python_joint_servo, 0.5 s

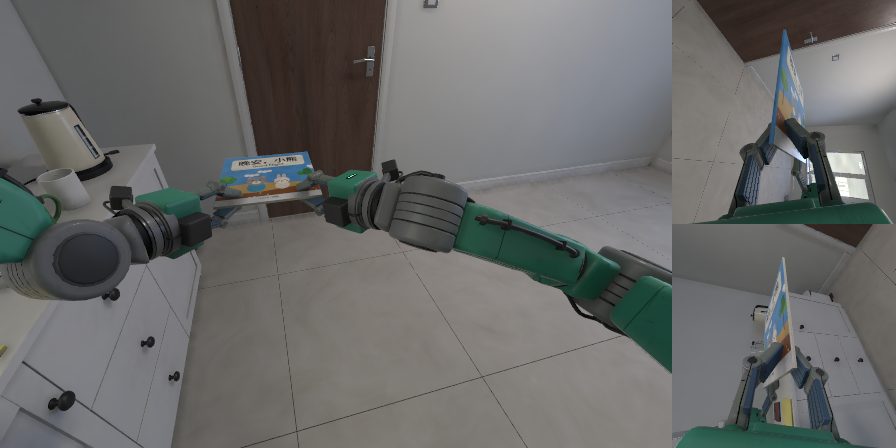R joints 57 36 122 130 -160 -61 141, 533 -55 156, 79 55 -25, -21 -14 -97, 5. L joints 141 12 27 130 -14 51 69, 533 64 155, 78 -56 -26, 21 -14 97, 6. Torso joints 243. Base. Camera 129 -18 400, 77 -17 -61, -21 -98 0
right.servo_j([0.999, 0.622, 2.127, 2.262, -2.798, -1.070, 2.460])
right.gripper.move(0.005)
left.servo_j([2.455, 0.207, 0.476, 2.266, -0.249, 0.894, 1.202])
left.gripper.move(0.006)
torso.move(0.243)
base.move(0.000, 0.000, 0.000)

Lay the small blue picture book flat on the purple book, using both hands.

right.servo_j([1.003, 0.619, 2.125, 2.266, -2.798, -1.079, 2.457])
right.gripper.move(0.000)
left.servo_j([2.462, 0.198, 0.475, 2.269, -0.237, 0.897, 1.196])
left.gripper.move(0.000)
base.move(0.122, -0.075, -0.152)
